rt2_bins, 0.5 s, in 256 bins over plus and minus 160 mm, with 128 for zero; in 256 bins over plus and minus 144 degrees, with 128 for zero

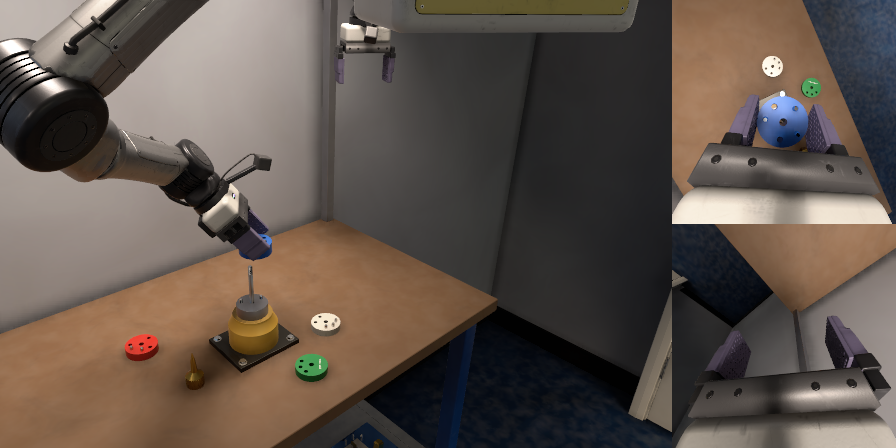R 460 19 438, 0 0 -100, 0 100 0, 94. L 174 285 217, -5 -64 -77, -100 9 -1, 57. Base. Camera -655 354 647, 87 -22 -43, -24 -97 2

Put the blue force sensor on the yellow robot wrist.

0 128 128 128 128 128 128 0 125 135 116 128 128 126 128 128 128 128
